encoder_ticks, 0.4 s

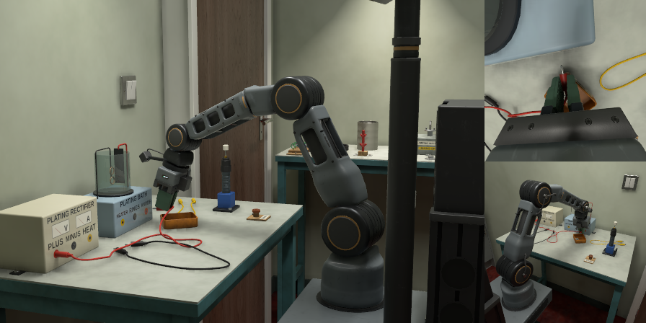R joints 10 19 95 6 47 -15, 573 -81 56, 32 1 -95, 3 -100 0, 10. Torso joints 345. Base. Camera -190 1320 416, 36 -92 -16, -93 -36 -1
2166,2270,3131,2111,2583,1877,10,345,0,0,2048

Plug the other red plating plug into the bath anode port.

2162,2314,3078,2103,2598,1888,0,345,0,0,2048
